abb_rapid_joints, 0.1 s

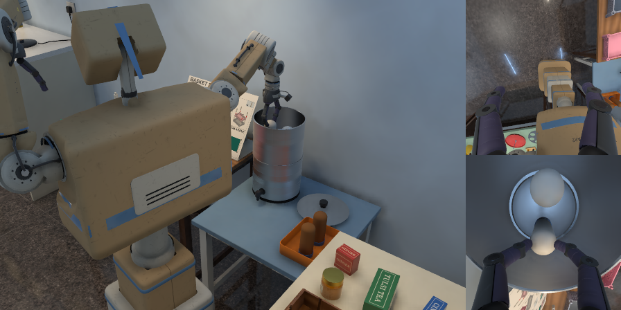R joints -43 118 -20 58 -32 48 -8, 250 -735 326, -1 0 -100, -19 98 0, 34, tips 0 -26 145, 0 25 146. L joints 162 -5 -147 75 -58 82 -114, 378 156 660, 0 0 -100, 0 -100 0, 126, tips 0 75 146, 0 -74 147. Torso joints 494. Base. Camera -886 450 1145, 65 -56 -51, -65 -76 0
T_ROB_R: MoveAbsJ [-42.6,118.2,-20.4,58.4,-32.4,48.4,-8.0], vmax, fine, tool0;
T_ROB_R: g_MoveTo 34.3;
T_ROB_R: Set_thumb [0.0,-26.0,145.2];
T_ROB_R: Set_index [0.0,24.9,146.0];
T_ROB_L: MoveAbsJ [161.7,-5.0,-146.5,75.0,-57.6,82.2,-114.2], vmax, fine, tool0;
T_ROB_L: g_MoveTo 126.1;
T_ROB_L: Set_thumb [0.0,74.5,146.0];
T_ROB_L: Set_index [0.0,-74.1,146.5];
Set_torso [493.6];
Set_base [0.0,0.0,0.0];

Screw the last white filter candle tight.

T_ROB_R: MoveAbsJ [-45.6,116.3,-12.3,54.4,-41.4,47.7,14.5], vmax, fine, tool0;
T_ROB_R: g_MoveTo 19.9;
T_ROB_R: Set_thumb [0.0,0.5,134.5];
T_ROB_R: Set_index [0.0,-14.0,127.1];
T_ROB_L: MoveAbsJ [161.7,-5.2,-146.6,74.9,-57.6,82.2,-114.2], vmax, fine, tool0;
Set_base [0.0,-0.1,0.0];
